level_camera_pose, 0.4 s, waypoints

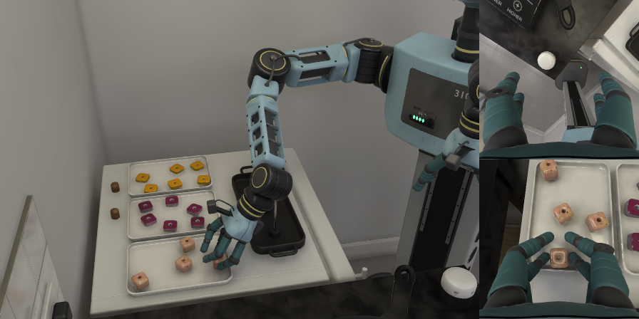R -68 799 807, -57 81 -13, -23 0 97, 14, tips 19 -15 131, 19 16 131, -19 22 132, -19 -23 132. L 380 553 699, 0 100 0, -71 0 70, 112, tips 19 66 131, 19 -66 131, -19 -66 131, -19 66 131. Base. Camera 837, -1 56 83, 100 1 0
R483700452443581487477500597014t500500500i500500500m500500500r500500500 L595638425500600500429500570112t500500500i500500500m500500500r500500500 B500500500

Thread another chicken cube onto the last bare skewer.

R483700452443581487477500597000t500509496i500486494m500480493r500519494
